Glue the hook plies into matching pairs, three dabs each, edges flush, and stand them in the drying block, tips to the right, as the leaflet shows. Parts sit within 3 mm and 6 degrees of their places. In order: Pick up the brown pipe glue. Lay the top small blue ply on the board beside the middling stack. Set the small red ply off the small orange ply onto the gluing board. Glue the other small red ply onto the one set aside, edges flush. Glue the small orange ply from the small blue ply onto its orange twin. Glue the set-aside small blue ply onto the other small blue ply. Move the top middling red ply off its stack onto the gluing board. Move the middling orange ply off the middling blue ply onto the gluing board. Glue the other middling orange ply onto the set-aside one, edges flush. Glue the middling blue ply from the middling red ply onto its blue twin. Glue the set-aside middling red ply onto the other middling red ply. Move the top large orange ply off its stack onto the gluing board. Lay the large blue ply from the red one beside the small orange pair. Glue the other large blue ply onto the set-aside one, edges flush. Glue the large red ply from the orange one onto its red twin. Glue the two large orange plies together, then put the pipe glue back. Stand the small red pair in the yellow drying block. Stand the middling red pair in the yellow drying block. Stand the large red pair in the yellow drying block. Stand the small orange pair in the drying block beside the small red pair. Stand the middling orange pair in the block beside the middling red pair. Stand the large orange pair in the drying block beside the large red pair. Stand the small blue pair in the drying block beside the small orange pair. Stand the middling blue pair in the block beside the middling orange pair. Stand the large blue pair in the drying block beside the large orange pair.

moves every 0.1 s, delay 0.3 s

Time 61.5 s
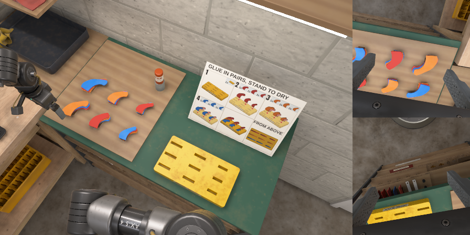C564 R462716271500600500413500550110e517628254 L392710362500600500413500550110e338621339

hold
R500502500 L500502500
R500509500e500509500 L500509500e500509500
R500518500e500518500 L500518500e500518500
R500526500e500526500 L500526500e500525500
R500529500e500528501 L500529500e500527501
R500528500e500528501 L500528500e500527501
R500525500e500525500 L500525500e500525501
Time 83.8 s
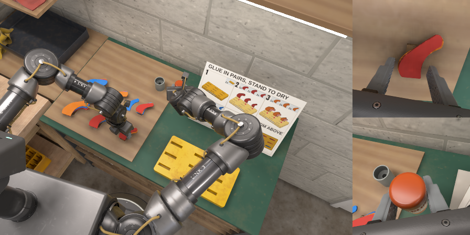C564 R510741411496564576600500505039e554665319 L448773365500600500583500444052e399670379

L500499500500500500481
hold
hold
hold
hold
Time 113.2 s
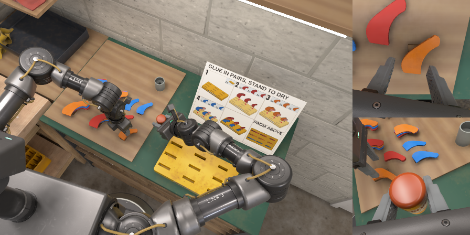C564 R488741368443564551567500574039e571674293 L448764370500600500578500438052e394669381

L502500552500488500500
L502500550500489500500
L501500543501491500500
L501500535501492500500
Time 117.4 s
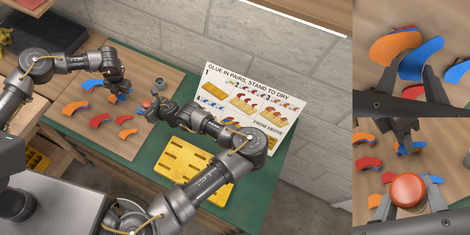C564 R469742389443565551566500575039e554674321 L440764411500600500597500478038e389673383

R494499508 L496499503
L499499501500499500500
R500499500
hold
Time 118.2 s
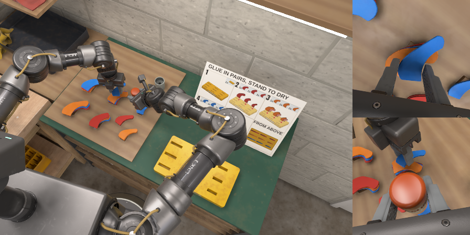C564 R460742399443564551567500575039e546674328 L435763416500600500599500488038e387672384

R499530499
R500525500
R500516499
R500504499
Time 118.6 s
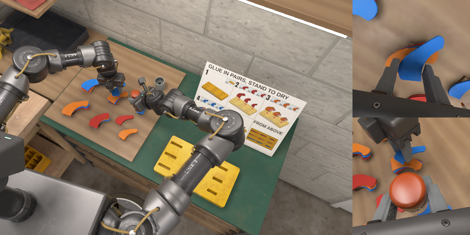C564 R460749400443564551567500575039e545680329 L435764416500600500599500488038e387672384

R500493500
R502486503
R506489509
R509497514
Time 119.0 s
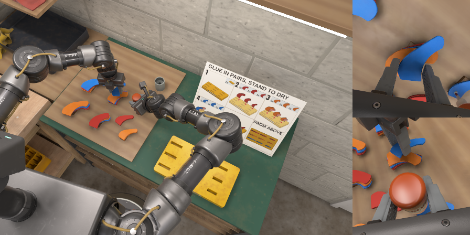C564 R460753400443564551567500575039e545682329 L435764416500600500599500488038e387672384

R507506511
R504511506
R501510501
R500503500
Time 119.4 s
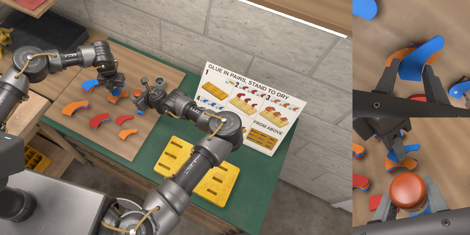C564 R462751404443564551567500575039e545681330 L435764416500600500599500488038e387672384

R501492500
R503486502
R511489506
R517497509
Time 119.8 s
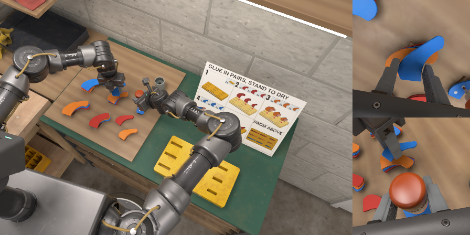C564 R463752404443564551567500575039e545682330 L435764416500600500599500488038e387672384

R515506507
R508512503
R502510501
R500503500
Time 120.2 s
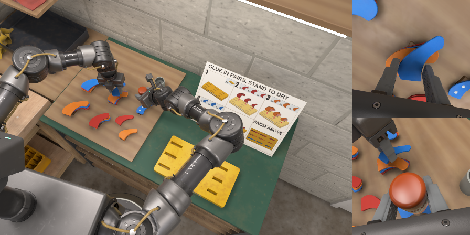C564 R468751407443564551567500575039e546681328 L435764416500600500599500488038e387672384

R499493500
R500485499
R503477497
R506474495e508480493
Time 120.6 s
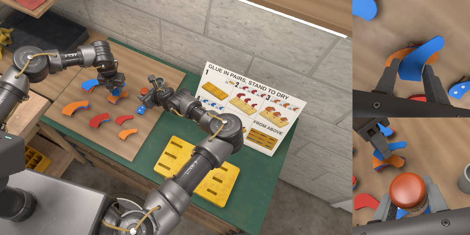C564 R468753407443564551567500575039e546682328 L435764416500600500599500488038e387672384

R508478495e508481493
R507486495
R504493497
R501498498
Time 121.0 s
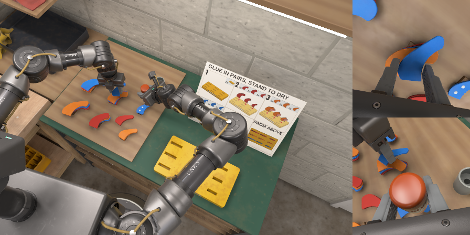C564 R470744406443564551567500574039e549676326 L435764416500600500599500488038e387673384

hold
hold
R503499492 L505500496500502500500
R506499482 L511501493500504500500
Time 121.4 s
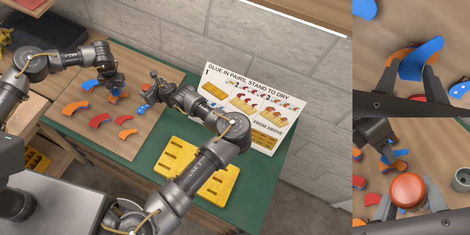C564 R471742405443564551567500575039e550674325 L435764416500600500599500488038e387672384

R511498468 L520501487500507500500
R515499457 L528502482500509500500
R518499450 L537502477500512500500
R518499447 L542503474500514500500
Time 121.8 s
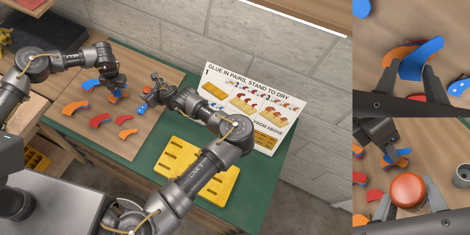C564 R473742399443564551567500574039e554674321 L439764413500600500599500483038e390673383

R516498452 L541503474501514500500
R513499458e518498467 L537504476501513500500
R509499470 L529506482500510500500
R506500481 L521509487500507499500
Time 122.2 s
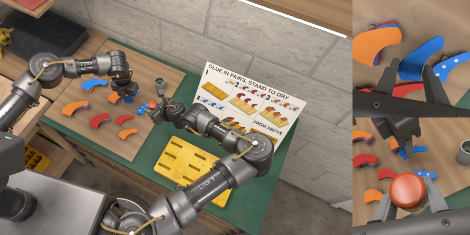C564 R481742379443564551567500574039e565674305 L455765404500600500594500466038e404674377

R502500491 L513514492500504499500
R500500497 L507518496500503500500
L503517498
L501511500
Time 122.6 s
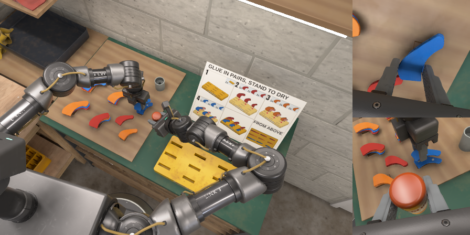C564 R484741370443564551567500574039e569674298 L464769398500600500590500456038e412677371

L499506500
L499502500500500500514
hold
hold
